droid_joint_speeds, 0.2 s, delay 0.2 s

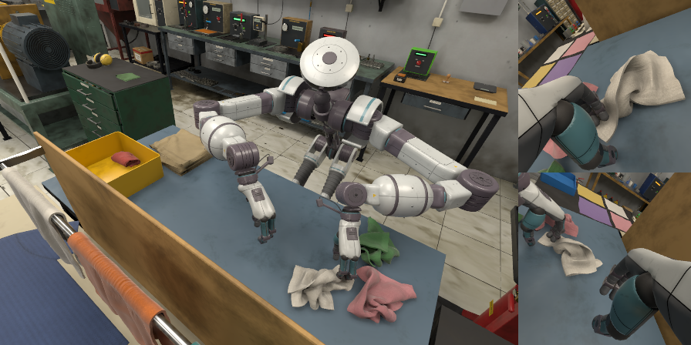R joints 129 21 -83 86 89 -60 4, 815 141 136, 1 1 -100, 48 88 1, 40, tips 22 28 153, 30 88 155, 6 88 154. L joints 115 72 -81 124 48 -91 91, 689 391 24, 1 1 -100, -76 -64 -2, 48, tips 21 -24 153, 30 -92 154, 6 -92 154. Torso joints 266. Base. Camera 1312 461 825, -65 -45 -61, -60 80 5

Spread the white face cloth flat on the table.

[0.00, 0.00, 0.00, 0.01, 0.00, 0.00, 0.01, 0.66, 0.000, 0.000, 0.000, 0.000, 0.000, 0.000, 0.000, 0.000, 0.000, -0.01, 0.03, -0.01, 0.06, -0.13, -0.01, 0.04, 0.66, 0.004, -0.019, -0.003, -0.001, 0.014, -0.001, 0.000, 0.009, 0.000, 0.000, 0.000, 0.000, 0.00]
